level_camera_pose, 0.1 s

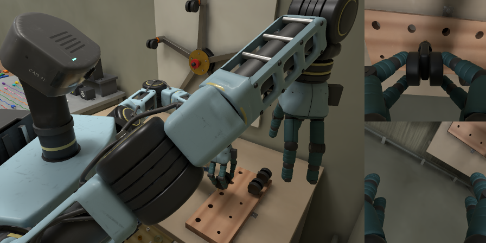R 188 256 374, 0 100 0, 15 0 99, 112, tips 19 -66 131, 19 66 131, -19 66 131, -19 -66 131. L 132 573 676, 8 99 -6, 55 1 83, 36, tips 19 25 130, 19 -27 131, -19 -27 131, -19 26 131. Base. Camera 715, -1 46 89, 100 1 0
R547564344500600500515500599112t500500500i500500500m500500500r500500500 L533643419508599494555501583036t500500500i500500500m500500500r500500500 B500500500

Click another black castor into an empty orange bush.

L533640436509599494549500587022t500470487i500546474m500546473r500456474
